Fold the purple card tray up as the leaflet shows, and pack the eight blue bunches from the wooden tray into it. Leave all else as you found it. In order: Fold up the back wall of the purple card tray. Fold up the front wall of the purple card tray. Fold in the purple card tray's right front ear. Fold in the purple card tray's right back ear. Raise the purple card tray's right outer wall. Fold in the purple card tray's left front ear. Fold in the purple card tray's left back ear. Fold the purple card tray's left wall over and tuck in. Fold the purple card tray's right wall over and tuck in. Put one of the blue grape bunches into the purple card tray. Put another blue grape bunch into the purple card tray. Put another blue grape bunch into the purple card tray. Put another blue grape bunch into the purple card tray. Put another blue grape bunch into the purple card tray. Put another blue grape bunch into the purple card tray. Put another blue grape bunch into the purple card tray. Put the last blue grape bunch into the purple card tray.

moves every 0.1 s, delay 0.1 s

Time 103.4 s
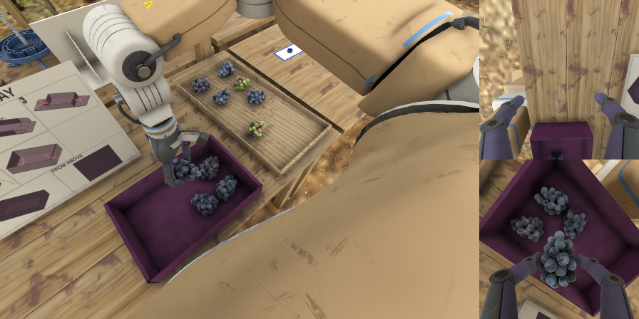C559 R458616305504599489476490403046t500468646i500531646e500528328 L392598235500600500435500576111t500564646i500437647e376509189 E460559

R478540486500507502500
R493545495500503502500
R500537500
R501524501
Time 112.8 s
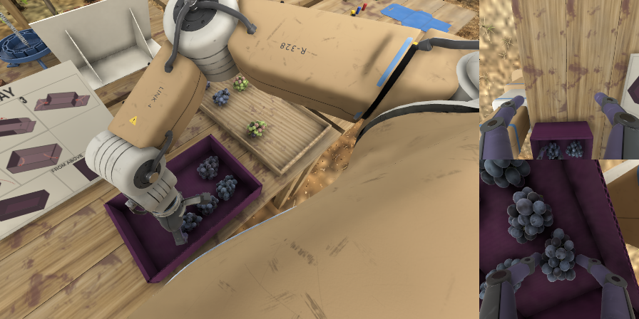C559 R464638283501600498519498402051t500466646i500534646e492538318 L392598236500600500435500576111t500564646i500437647e376509189 E460559

hold
hold
hold
hold
R502499501
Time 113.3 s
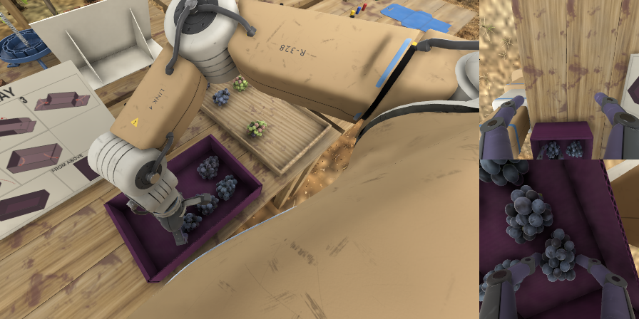C559 R463638283500600498519498402051t500466646i500534646e492539318 L392598236500600500435500576111t500564646i500437647e376509189 E460559

R502499502
hold
hold
R502499500
hold
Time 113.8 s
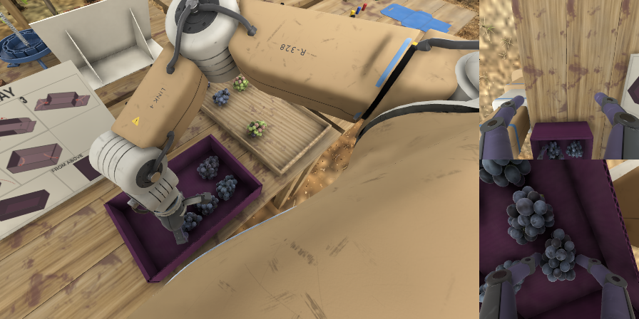C559 R464638283500600498519498402051t500466646i500534646e492539319 L392598236500600500435500576111t500564646i500437647e376509189 E460559

Rt500503500i500495500
Rt500499500i500500501
R502492500t500498500i500502500
R501481500t500496500i500504500
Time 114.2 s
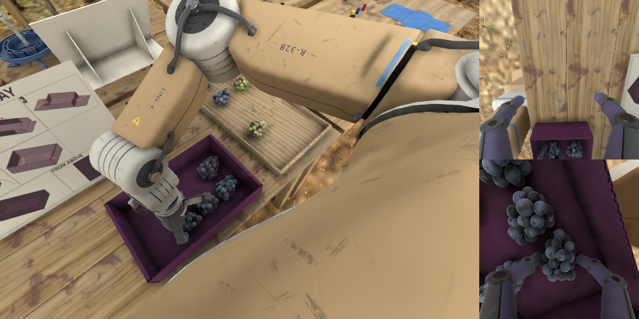C559 R464638283501600498519498402053t500465646i500535647e492538319 L392598236500600500435500576111t500564646i500437647e376509189 E460559

R501468499t500490500i500509499
R502456499501500500500
R501451500i500506500
R501453500
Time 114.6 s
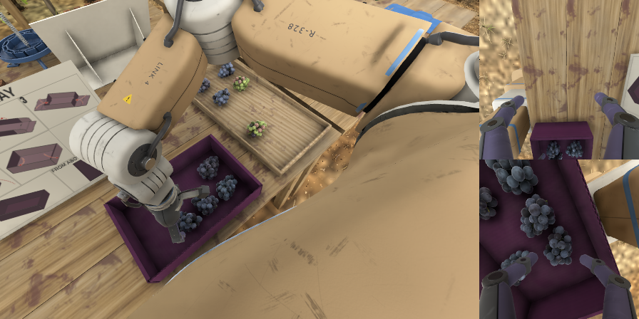C559 R464623283500600499519499402070t500456646i500542646e494526321 L392598236500600500435500576111t500564646i500437647e376509189 E460559

R502465500e505472499
R502483500
hold
hold
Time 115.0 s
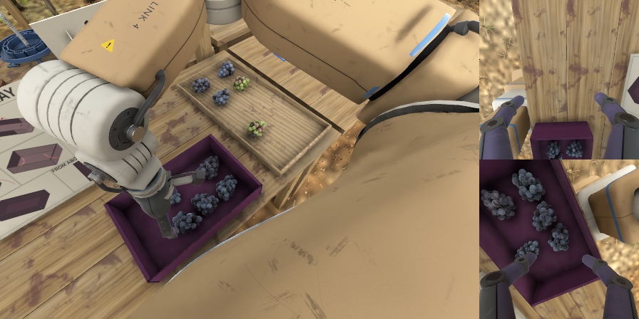C559 R464612284500600499519499402072t500455646i500544646e495519321 L392598236500600500435500576111t500564646i500437647e376509189 E460559

hold
B500499504
B500496514
B499493528
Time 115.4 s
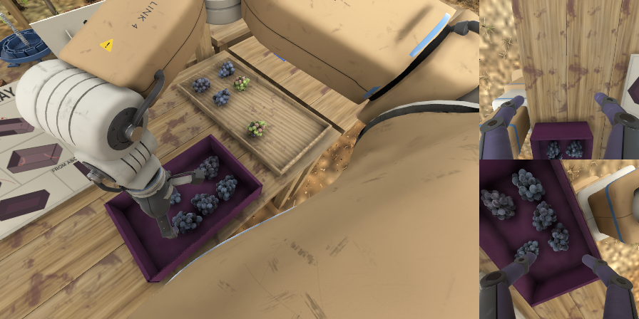C559 R464612284500600499519499402072t500455646i500544646e495519321 L392598236500600500435500576111t500564646i500437647e376509189 E460559

B499489543
B499486555
B498483565
B498482571
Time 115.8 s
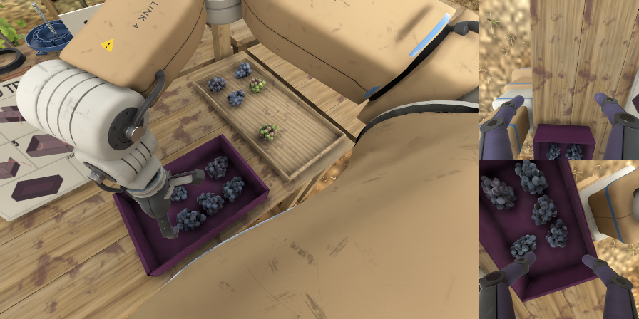C559 R464612284500600499519499402072t500455646i500544646e494519321 L392598236500600500435500576111t500564646i500437647e379509186 E460559

B499481572
B499482570
B498483565
B498486557
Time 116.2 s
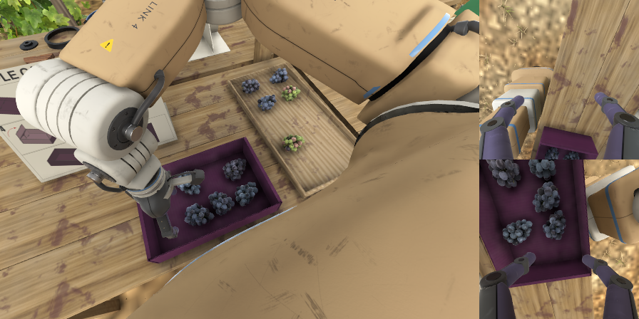C559 R464612284500600499519499402072t500455646i500544646e494519321 L392598236500600500435500576111t500564646i500437647e378509186 E460559

B499488548
B499492532
R501499500 B499495518
hold
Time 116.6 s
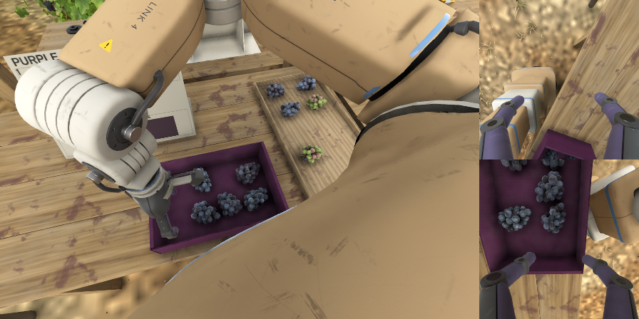C559 R463612284500600499519499402072t500455646i500544646e495519321 L392598236500600500435500576111t500564646i500437647e376509189 E460559

hold
hold
R516500516500499500500t500497500i500503500 B500500500
R531501535500498500500
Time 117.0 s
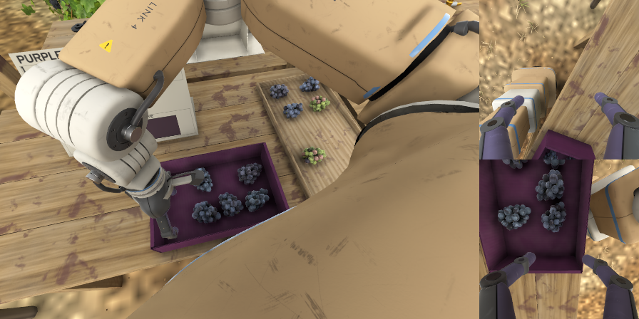C559 R464612283500600499519499402072t500455646i500544646e495519320 L392598236500600500435500576111t500564646i500437647e376509189 E460559

R545503551500498500500i500503500
R553504561500497500500
R556504564500496500500e569500544
R557504565501496500500e575500535
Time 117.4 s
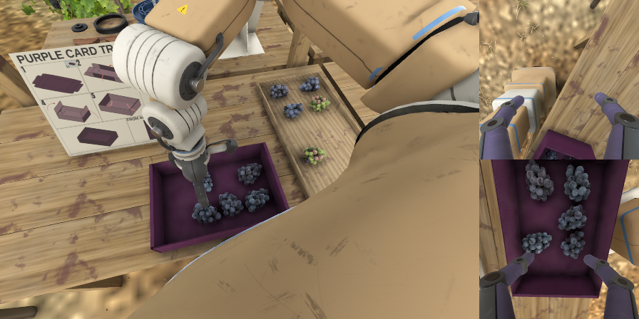C559 R484614307500600499523499403078t500452646i500547647e522519343 L392598236500600500435500576111t500564646i500437647e376509189 E460559

R556504564501497500500e580503526
R556504564501497499500e580505516
R557504565501497499500e578506506
R557504567501497500500e570507497
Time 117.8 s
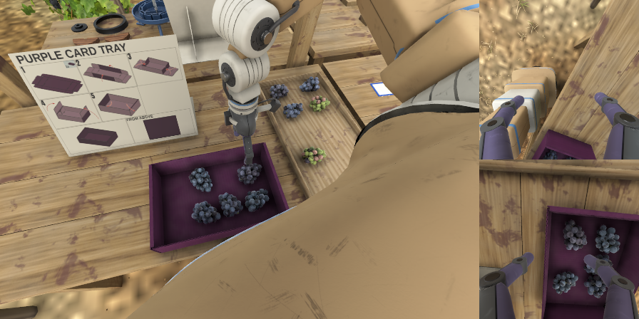C559 R505616331500600499528499404078t500452646i500547647e548521350 L392598235500600500435500576111t500564646i500437647e376509188 E460559

R556504565501497500500
R556503565501496500500
R556503566501496499500
R554504564502497499500
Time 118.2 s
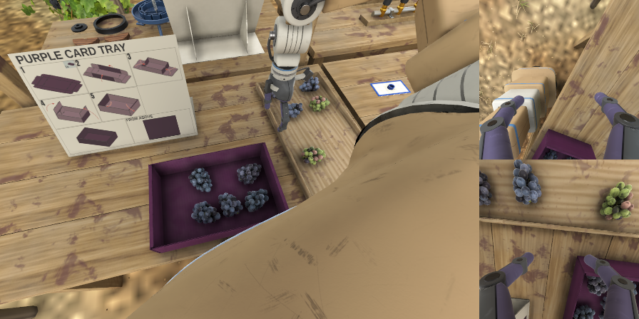C559 R529618359499600499533499405078t500452646i500547647e576525346 L392598235500600500435500576111t500564646i500437647e376509188 E460559

R543508551502498499500
R529510534502498499500
R515506518e497507502
hold
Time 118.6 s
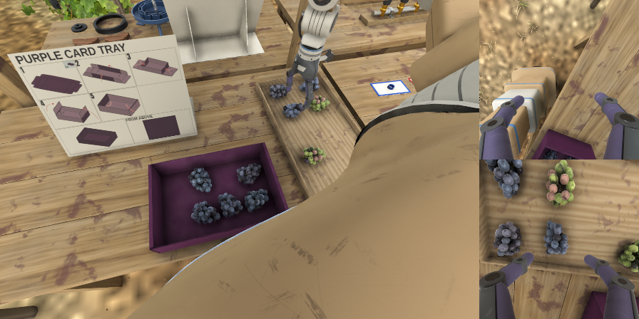C559 R548622381500600499536499407078t500452646i500547647e580528345 L392598235500600500435500576111t500564646i500437647e375509188 E460559

R499498500501500500500
hold
hold
hold
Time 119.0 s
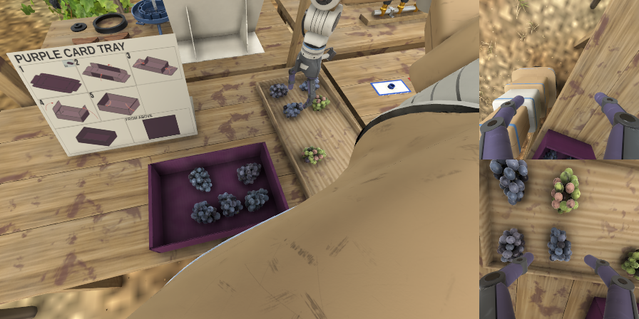C559 R550622383500600500537500407078t500452646i500547647e581529345 L392597235500600500435500576111t500564646i500437647e376509188 E460559

R500498499
R499498498
R498498497
hold
hold
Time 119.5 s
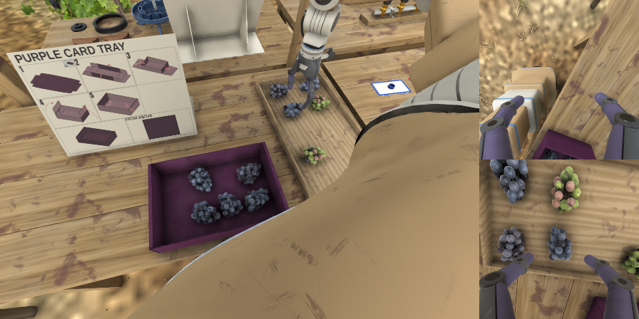C559 R549622382500600500537500407078t500452646i500547647e581528345 L392597235500600500435500576111t500564646i500437647e376509188 E460559

R500503499500489500500t500503500i500497500
R500509499500479500500t500506500i500495500e497507503
R500520498500481500500t500505500i500495500
R501528498500490500500t500505500i500495500
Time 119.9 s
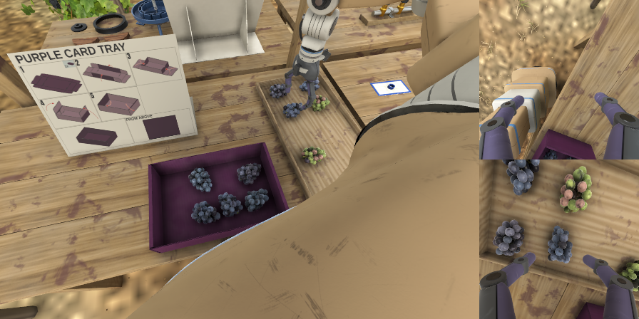C559 R549626382500600500553500415071t500456646i500544647e580530345 L392598235500600500435500576111t500564646i500437647e376510188 E460559

R500529499501496500500t500504500i500495500
R500523499t500504500i500495500
R500513498t500505500i500495500
Rt500505500i500495500
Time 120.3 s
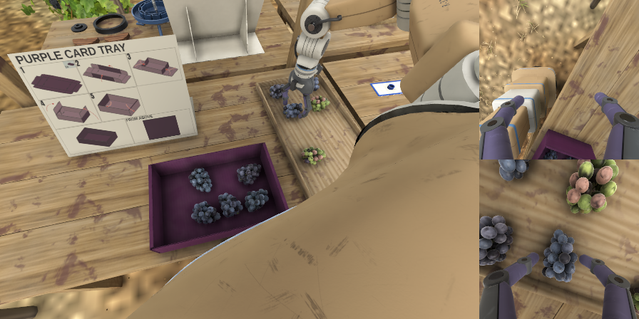C559 R549638382500600500558500419061t500461646i500539647e577536347 L392598235500600500435500576111t500564646i500437647e376509188 E460559

Rt500505500i500495500
Rt500505500i500495500
Rt500501500i500499500
Rt500503499i500494499
Rt500506499i500489498
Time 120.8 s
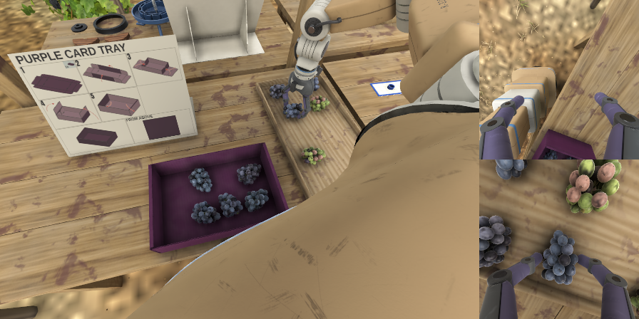C559 R549638382500600500558500419053t500466646i500535647e577537347 L392598235500600500435500576111t500564646i500437647e376509188 E460559

hold
Rt500507499i500490498
Rt500508499i500490498
R500495499
R500479499t500507499
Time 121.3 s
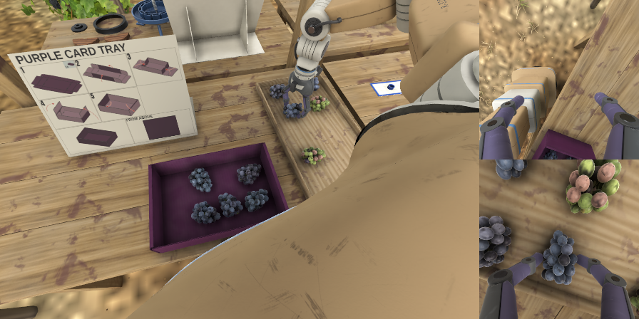C559 R549638382500600500558500419049t500467646i500533646e577537347 L392598235500600500435500576111t500564646i500437647e376509188 E460559

R499461497e510489496
R493449490500498500500e511483495
R485446480499497500500e507480496
R468463461499494500500e499485499
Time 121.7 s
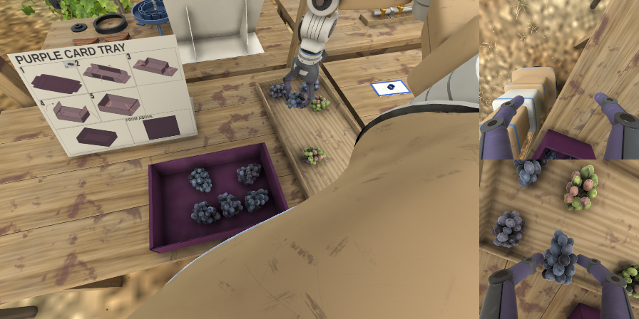C559 R546619379499600501560501420049t500468646i500533646e582530344 L392598235500600500435500576111t500564646i500437647e375509188 E460559

R453483443499491499500e487491505
R445494434499490499500e471492510
R444498433499490500500e459491513
R444499431499489500500e445492513
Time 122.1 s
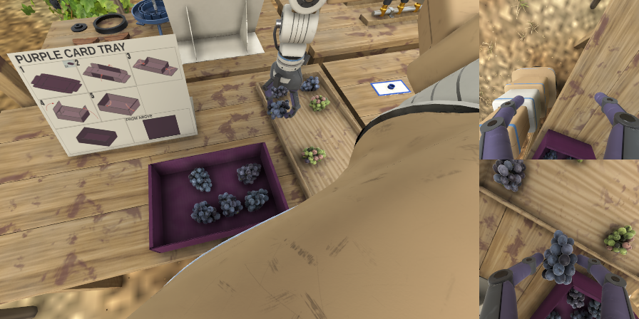C559 R527614357500600501569501428049t500468646i500533646e577526346 L392598235500600500435500576111t500564646i500437647e376509188 E460559

R444499431499489500500e432493510
R444500432498490500500e422488502
R445501433498490501500e416489491
R453512441499491501500e425503487
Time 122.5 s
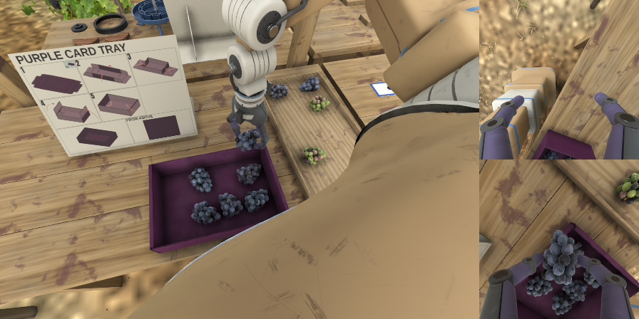C559 R502615329500600501580500439049t500468646i500533646e550522350 L392598235500600500435500576111t500564646i500437647e376509188 E460559

R465527454499493500500e440522486
R480540473e462534491
R494545489499499501500e485540496
R502538498
